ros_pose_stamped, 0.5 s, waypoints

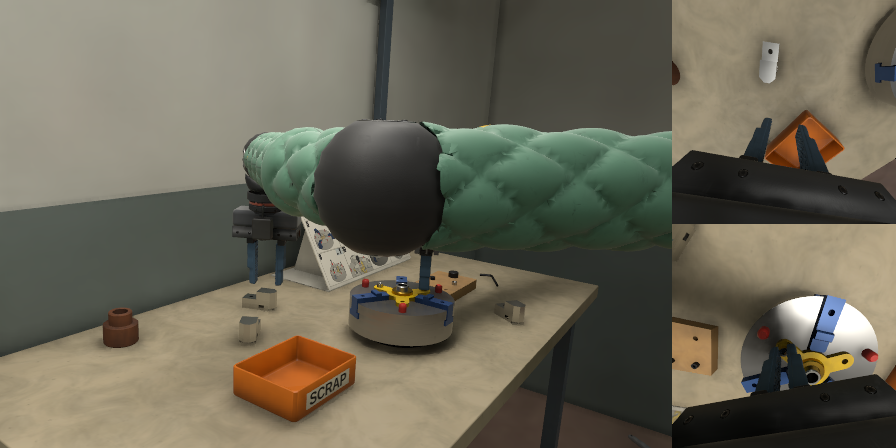R 692 49 105, -1 0 -100, -44 90 0, 11. L 850 352 150, 0 0 -100, -87 -50 0, 35. Base. Camera 208 1048 451, 57 -80 -21, -81 -59 5
right_pose: {position: {x: 0.6915, y: 0.0488, z: 0.1047}, orientation: {x: 0.225, y: -0.974, z: -0.001, w: 0.004}}
right_gripper: {position: 0.0106}
left_pose: {position: {x: 0.8499, y: 0.3516, z: 0.1503}, orientation: {x: 0.866, y: -0.500, z: 0.000, w: 0.002}}
left_gripper: {position: 0.0346}
base: {forward: 0.0000, left: 0.0000, turn_left: 0.000}

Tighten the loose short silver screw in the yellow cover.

right_pose: {position: {x: 0.6914, y: 0.0483, z: 0.1045}, orientation: {x: -0.319, y: -0.948, z: -0.001, w: 0.004}}
right_gripper: {position: 0.0004}
left_pose: {position: {x: 0.8493, y: 0.3511, z: 0.1503}, orientation: {x: 0.866, y: -0.500, z: -0.003, w: 0.001}}
base: {forward: 0.0000, left: 0.0000, turn_left: 0.001}
